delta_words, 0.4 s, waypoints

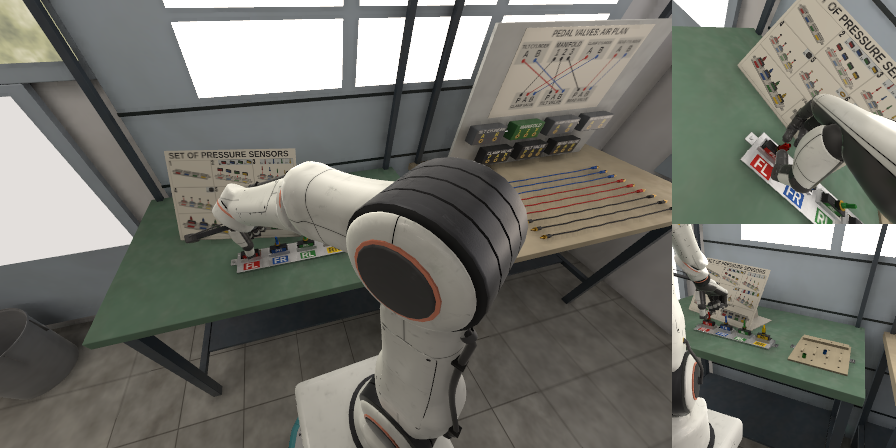R -272 575 485, 0 100 0, -43 0 90, 6, tips 25 47 155, 25 87 156, 9 62 105, -14 57 94, -30 55 85. Base. Camera 1492, 0 70 72, 100 0 0

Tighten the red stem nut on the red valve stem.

R up 2 away 2 ccw 15 close 1t500500500i500500500m500500500r500500500l500500499 B500500500
